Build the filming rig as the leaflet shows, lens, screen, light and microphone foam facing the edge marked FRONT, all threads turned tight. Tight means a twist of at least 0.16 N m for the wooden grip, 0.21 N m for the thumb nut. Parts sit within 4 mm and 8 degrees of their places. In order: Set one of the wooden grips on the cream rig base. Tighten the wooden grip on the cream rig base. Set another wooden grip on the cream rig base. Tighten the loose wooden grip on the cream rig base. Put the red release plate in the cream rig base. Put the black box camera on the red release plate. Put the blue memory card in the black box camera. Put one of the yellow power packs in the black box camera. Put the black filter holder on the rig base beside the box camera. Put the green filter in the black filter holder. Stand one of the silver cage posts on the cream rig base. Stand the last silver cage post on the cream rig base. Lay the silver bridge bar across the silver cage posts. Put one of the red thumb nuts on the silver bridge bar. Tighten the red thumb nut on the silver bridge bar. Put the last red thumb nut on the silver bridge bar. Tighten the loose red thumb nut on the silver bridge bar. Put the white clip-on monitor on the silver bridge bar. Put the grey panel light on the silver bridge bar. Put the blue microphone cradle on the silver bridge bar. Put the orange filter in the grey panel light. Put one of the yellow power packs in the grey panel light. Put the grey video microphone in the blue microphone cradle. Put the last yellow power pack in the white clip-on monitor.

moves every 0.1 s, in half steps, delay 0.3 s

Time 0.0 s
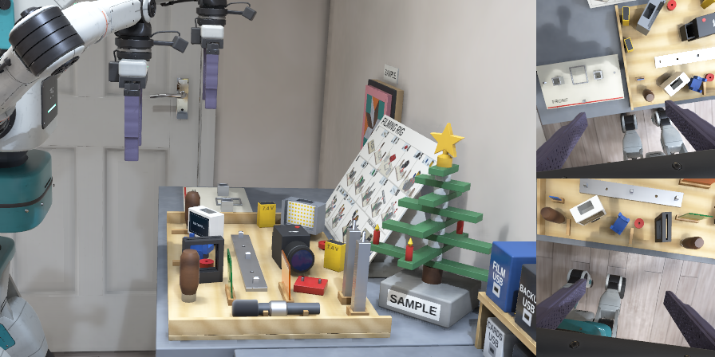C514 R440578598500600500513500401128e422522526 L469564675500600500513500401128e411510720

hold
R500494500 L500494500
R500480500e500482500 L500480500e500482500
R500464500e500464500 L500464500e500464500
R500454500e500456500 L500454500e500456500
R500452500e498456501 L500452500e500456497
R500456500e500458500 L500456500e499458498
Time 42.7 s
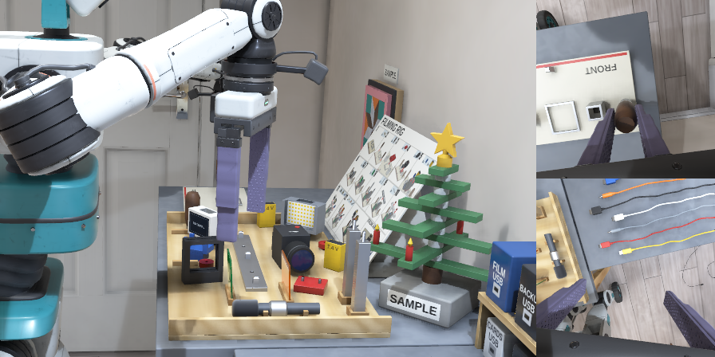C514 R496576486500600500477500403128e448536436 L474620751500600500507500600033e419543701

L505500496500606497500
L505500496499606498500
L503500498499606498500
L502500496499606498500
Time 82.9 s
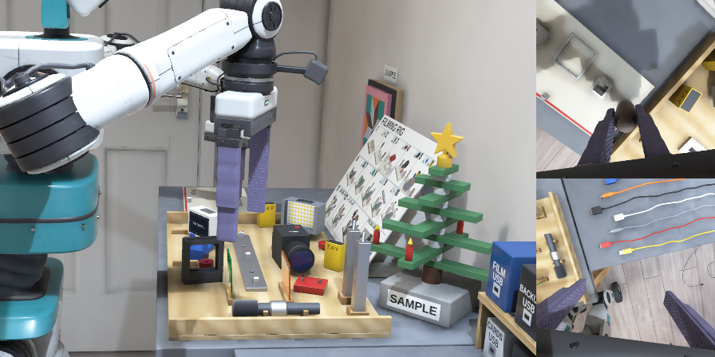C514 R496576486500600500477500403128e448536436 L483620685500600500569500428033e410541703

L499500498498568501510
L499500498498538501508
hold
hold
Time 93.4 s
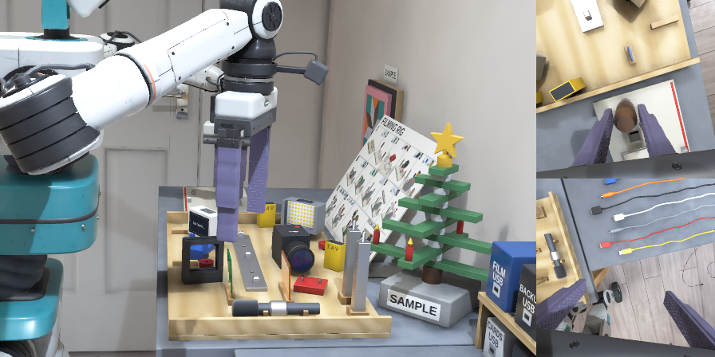C514 R496576486500600500477500403128e448536436 L483620685500600500400500498038e410540703

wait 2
L500500500500542500500
L500500500500584500500
L500500500500598500500
L500500500500598500500
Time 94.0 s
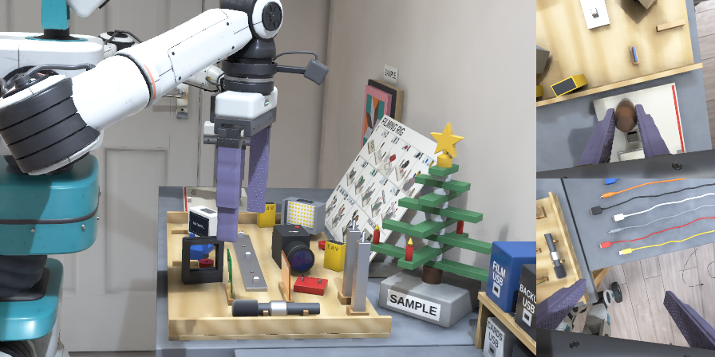C514 R496576486500600500477500403128e448536436 L483620685500600500400500499033e410540703

L502500499500598500500
L502500499500600500500e500496500
L502500499500600500500
L502500499500598500500
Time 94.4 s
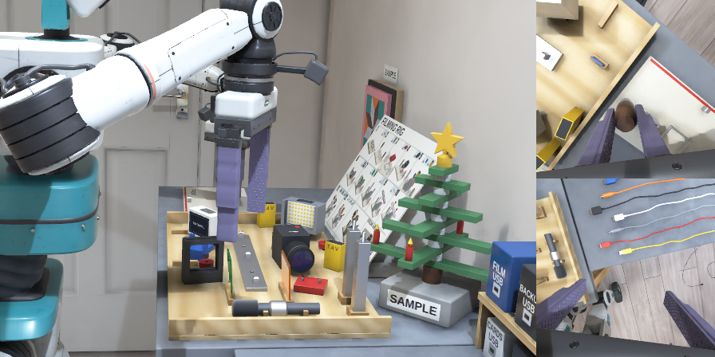C514 R496576486500600500477500403128e448536436 L482620685500600500432500573033e410541703

L502500499499598498500
L502500499499600498500
L502500499499600498500e502494499
L502500499499598498500
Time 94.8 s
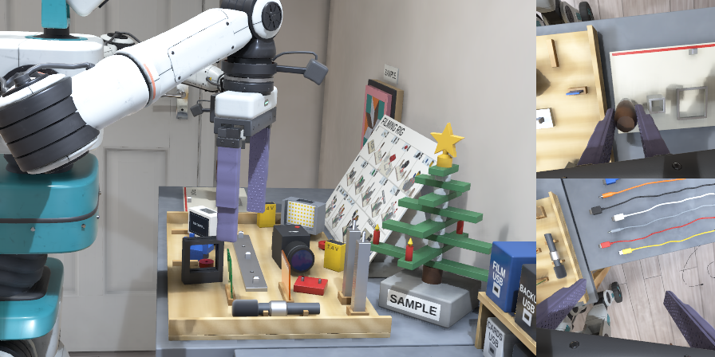C514 R496576486500600500477500403128e448536436 L482620685500600500500500600033e410541703

L502500499499598498500
L500500497499596498500
L500500497499582498500
L500500497498568501500
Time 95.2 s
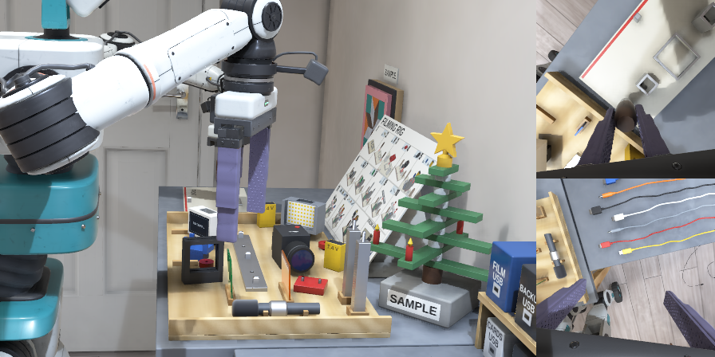C514 R496576486500600500477500403128e448536436 L482620685500600500561500579033e411540703

L500500497498562501500
L500500497499560498500
L500500497499560498500
L500500497498562501500e500496500
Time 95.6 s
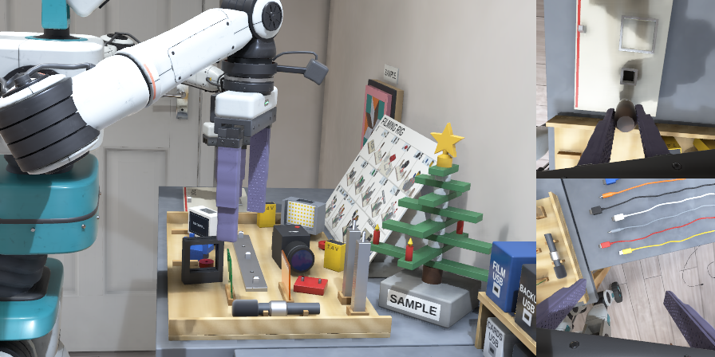C514 R496576486500600500477500403128e448536436 L482620685500600500597500525033e410541703

L500500497498562501500
L500500497500560500500
L500500500500552500500
L500500500500540500500
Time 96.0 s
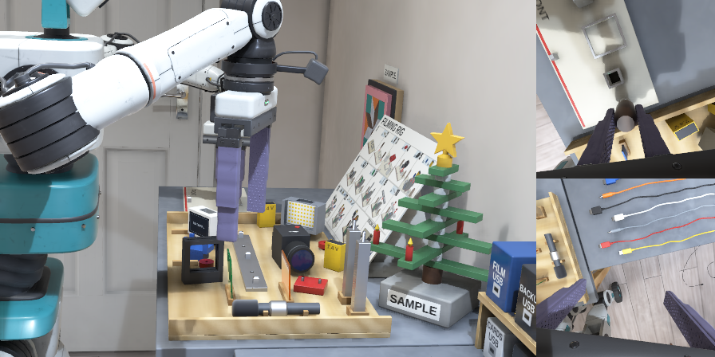C514 R496576486500600500477500403128e448536436 L483620685500600500598500480033e410541703

L500500500500524500500
hold
hold
L502500499500502500514
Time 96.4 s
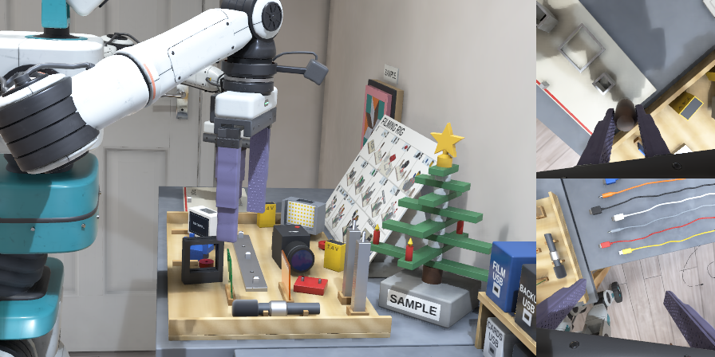C514 R496576486500600500477500403128e447536436 L482620685500600500589500454033e410541703

hold
hold
hold
hold
L498500501
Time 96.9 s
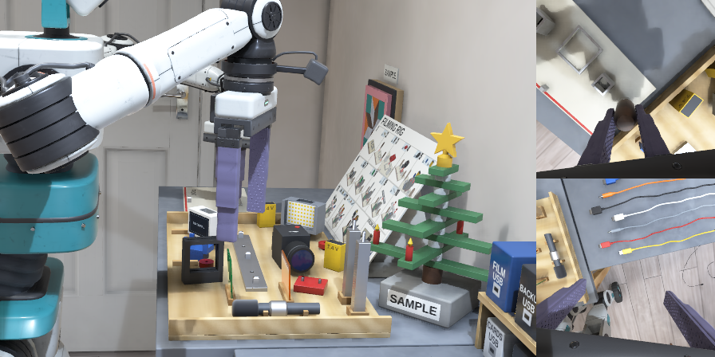C514 R496576486500600500477500403128e447536436 L483620685500600500588500452045e410541703

hold
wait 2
L500476500
L500450500
L504432492500496500500e499478498
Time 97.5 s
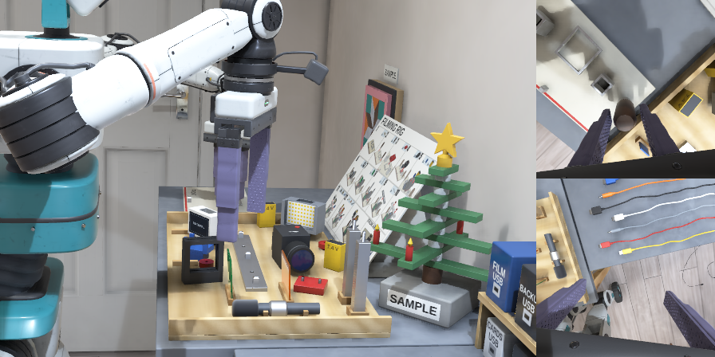C514 R496576486500600500477500403128e447536436 L483620685500600500587500452047e410541703

L508428481500490500525
L520444454500478500500
L531468427500464500500
L541486404500452500500
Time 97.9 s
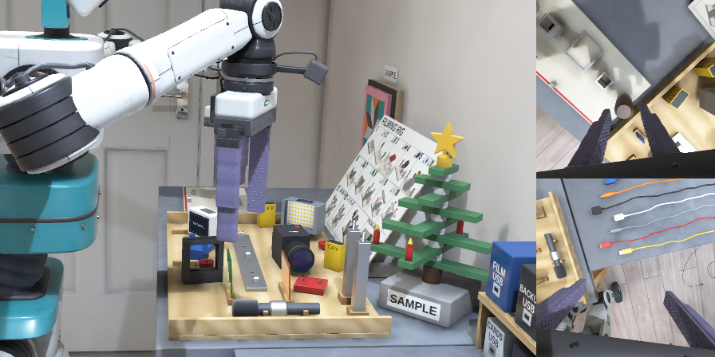C514 R496576486500600500477500403128e448536436 L483607683500600500589500455047e410537702

L545498393498446501500e582474468
L547504389498444501500e584474461
L547504389499444498500e584478454
L544504388499444498500
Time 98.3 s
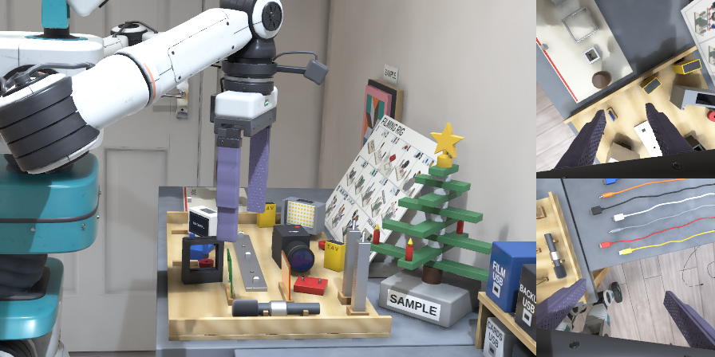C514 R496576486500600500477500403128e448536436 L490603666500600500598500481072e420534700

L547504389499444498500
L547504389499444498500
L547506389499444498500
L547504389499446498500
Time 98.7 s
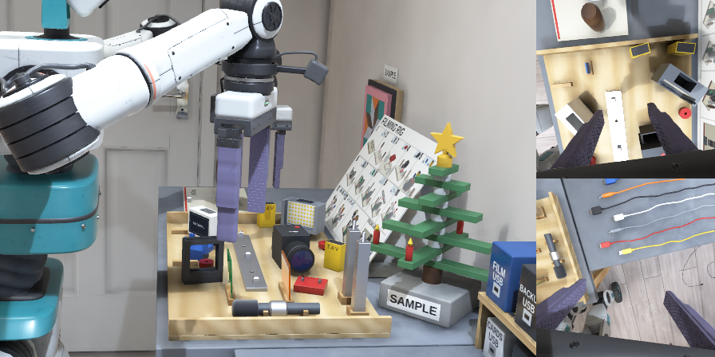C514 R496576486500600500477500403128e448536436 L500603642500600500597500524072e439529689

L547504389499446498500e566490410
L547504389499444498500
L546504390499444498500
L546506390499446498500
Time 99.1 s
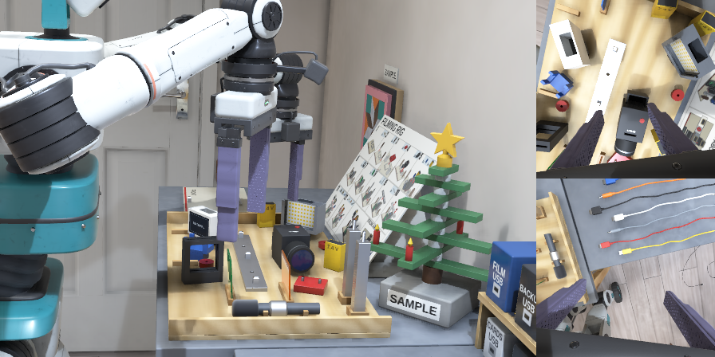C514 R496576486500600500477500403128e448536436 L512605614500600500575500566072e460527667

L545506396499448498500
L537514415499456498500
L530526435500466497500
L522550457500476497500
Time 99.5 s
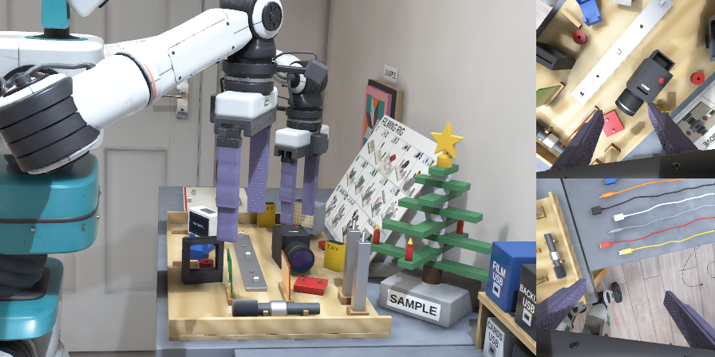C514 R496576486500600500477500403128e448536436 L522606590499600500543500591072e470528644

L515570470499484498500
L509570483499492498500
L507556492499496498500
L503532498
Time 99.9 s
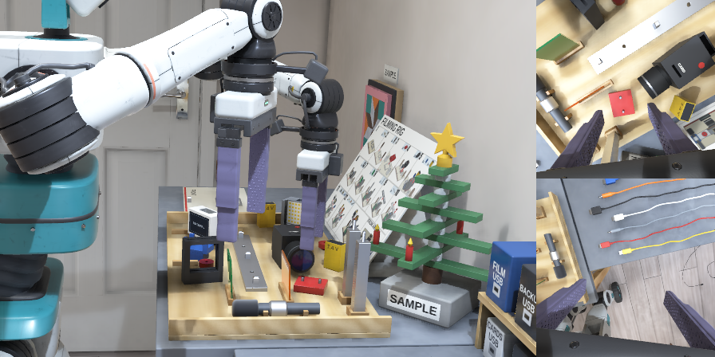C514 R496576486500600500477500403128e448536436 L527616579500600500524500597072e474536630

L500514500
L500506500502500499500
L501504502
L500502500500500500500
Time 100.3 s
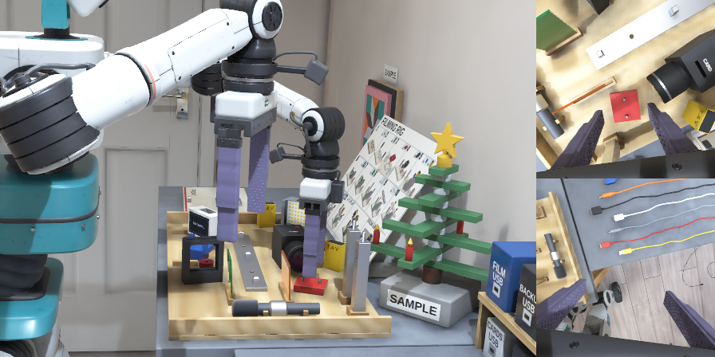C514 R496576486500600500477500403128e448536436 L527624577500600499522501598072e474541629

hold
hold
hold
L498516501
L498532501
